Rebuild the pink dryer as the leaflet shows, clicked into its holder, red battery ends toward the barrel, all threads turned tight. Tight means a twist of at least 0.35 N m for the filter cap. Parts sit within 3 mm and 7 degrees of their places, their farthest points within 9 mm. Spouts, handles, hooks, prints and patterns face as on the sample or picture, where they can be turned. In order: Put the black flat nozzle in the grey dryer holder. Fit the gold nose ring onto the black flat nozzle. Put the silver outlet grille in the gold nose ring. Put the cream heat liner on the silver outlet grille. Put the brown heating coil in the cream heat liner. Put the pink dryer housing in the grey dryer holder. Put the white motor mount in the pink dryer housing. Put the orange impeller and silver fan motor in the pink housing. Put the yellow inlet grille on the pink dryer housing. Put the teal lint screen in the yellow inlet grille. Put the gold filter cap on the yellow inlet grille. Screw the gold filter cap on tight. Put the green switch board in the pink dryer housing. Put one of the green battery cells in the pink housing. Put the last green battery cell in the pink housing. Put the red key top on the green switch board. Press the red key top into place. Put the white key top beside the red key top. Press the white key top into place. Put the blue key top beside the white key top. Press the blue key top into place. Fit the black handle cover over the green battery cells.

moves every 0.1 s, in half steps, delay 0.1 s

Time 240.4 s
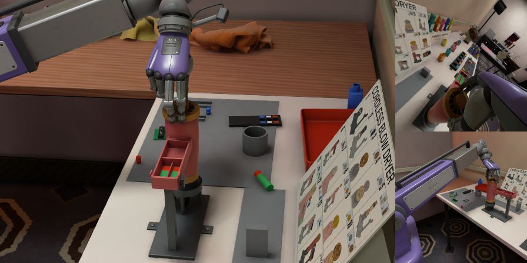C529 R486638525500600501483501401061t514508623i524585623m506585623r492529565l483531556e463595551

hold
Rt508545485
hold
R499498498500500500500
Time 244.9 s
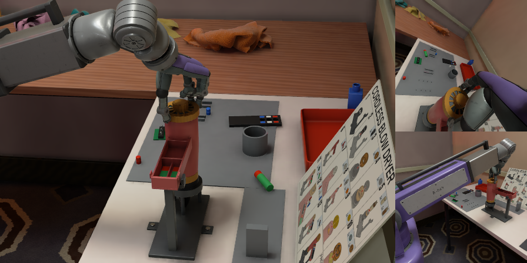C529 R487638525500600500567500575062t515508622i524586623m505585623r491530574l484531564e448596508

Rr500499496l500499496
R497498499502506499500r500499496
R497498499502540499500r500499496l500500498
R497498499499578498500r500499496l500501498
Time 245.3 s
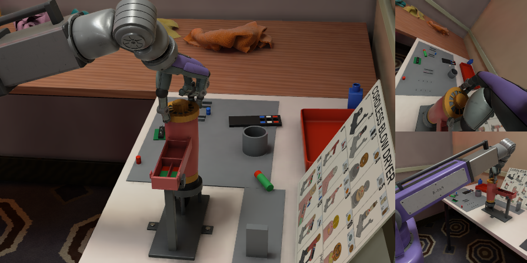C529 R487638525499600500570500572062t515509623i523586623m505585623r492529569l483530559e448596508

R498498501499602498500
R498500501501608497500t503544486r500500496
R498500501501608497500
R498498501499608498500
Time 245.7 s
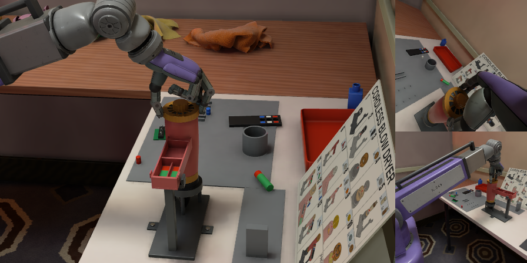C529 R487638525499600501600501504062t515509623i523586623m505585623r492528566l483531557e436597523

R500498500499608498500
R500498500498608497500r500500497
R500498500498608497500
R500498500497608499500
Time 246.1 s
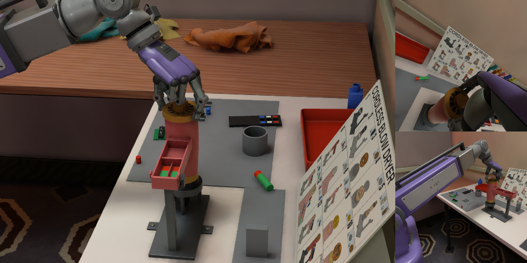C529 R487638525499600501577501436062t510509623i524586623m506586623r492528565l483531557e439596539

R501498497497610499500t510544486m500473493
R499498498500500500500
R495498496t519544486m497470492l501500500
hold
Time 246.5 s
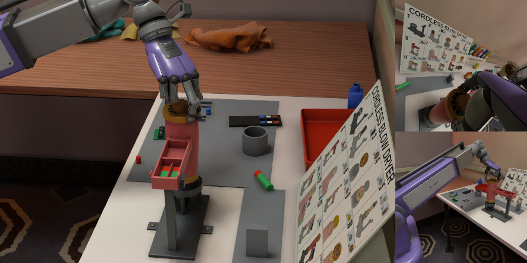C529 R487638525499600502564502423062t515508623i525585623m507586623r492528564l483531557e442596543

Ri497479499m499473493
hold
hold
R499498498499508498500
R499498498499518498500
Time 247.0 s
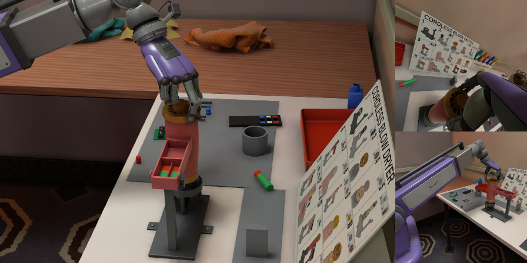C529 R487638525499600502565502424062t516509623i524585623m506586623r492528564l483531556e442596542

R499498498500524500500
R499498498500526500500
R496498498500524500500
R496498498500492500500
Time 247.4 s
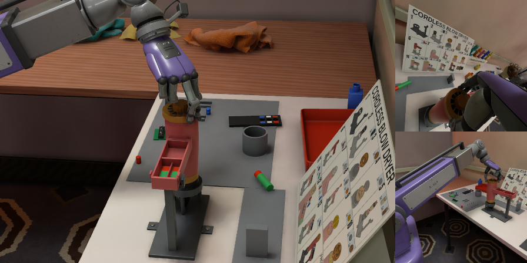C529 R487638526499600502554502416061t510509623i525585623m508587623r492528564l483531556e445596544

Rt516544486i495478499m497470493
hold
R499498498
hold
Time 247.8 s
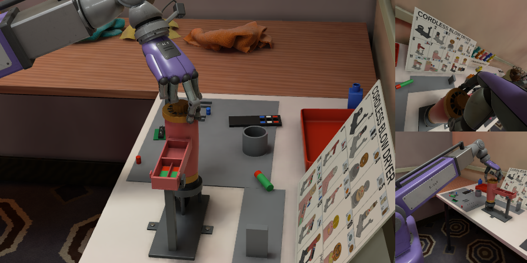C529 R487638525499600502560502420062t514509623i524585623m506586623r492528564l483531556e444596544

Rt508526495i498488500m499484497r500500499
R496498498500506500500t501503500i500499500m500499500r500500499
Rt500499500i500501500m500501500r499500500
R499498498r499500500
Rt501500500i500501500m500501500r500500499
Rt501500500r500500499
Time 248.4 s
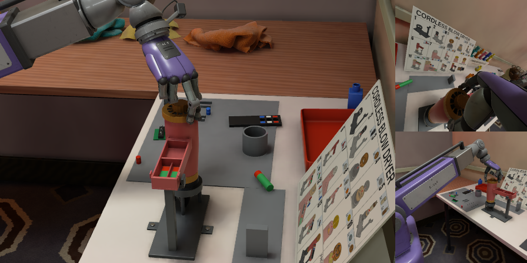C529 R487638525499600502558502419067t513506623i525587623m506588623r492528564l483531556e444596544

Rt501497500i500504499m500505500
Rt502492499i499510498m500507500r500500504l500499505
Rt502492499i499510498m500508500r499502509l499500509
Rt501495499m500504499l500500508
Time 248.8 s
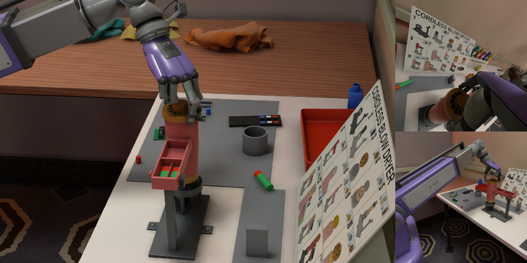C529 R487638525499600502558502418078t514501622i524594622m507594623r492528567l483530558e444596544

Ri500502500m500501500r500501504l500501508
R496484498i500499500r500501503l500501506
R496470498t500501500r500501503l500501505
R499462498i500498500r500501503l500502504
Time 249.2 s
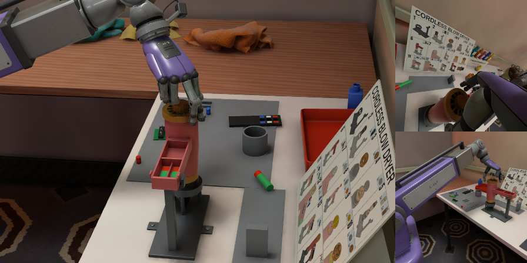C529 R487637525499600502558502418083t515498622i524597621m507596623r492530575l482531567e444594544

R499462498r500501502l500501502
R497474499l500501502
hold
hold
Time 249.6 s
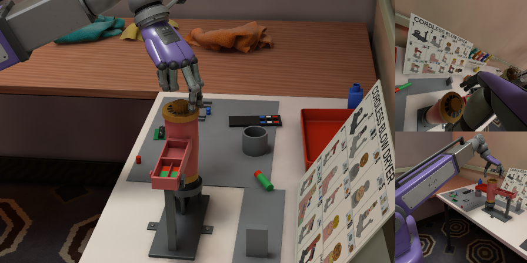C529 R487631525499600502558502418081t515499622i524595621m507596623r492532578l482532570e445590544

hold
Rt500499500
Rt500498500i498502500m499490500
Rt500495501i495505499m498470494
Rt500493500i493507498m499453479
Rt501493500i494506498m500453467
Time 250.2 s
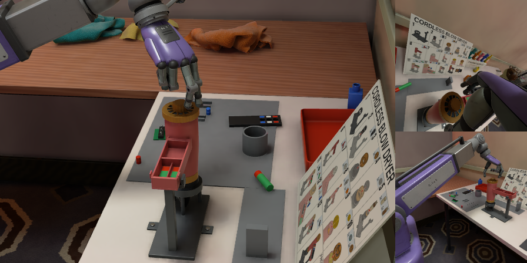C529 R487631525499600502558502418077t515496622i521599620m505577621r492532578l482532570e445590544

Rm503470471
Rt500497500m502487483
Rm500495492
hold
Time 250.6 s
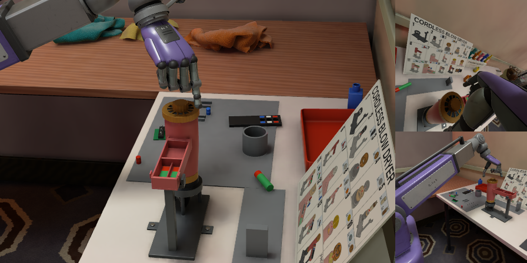C529 R487631525499600502558502418066t515490622i516603619m506538590r492532578l482532570e445590544

R498492501500498500500t500503500i499497501
R500480507499496498500t500507500i499494502
R500478526499490498500t500510500i499491503
R502494551502484499500t500511500i500490503
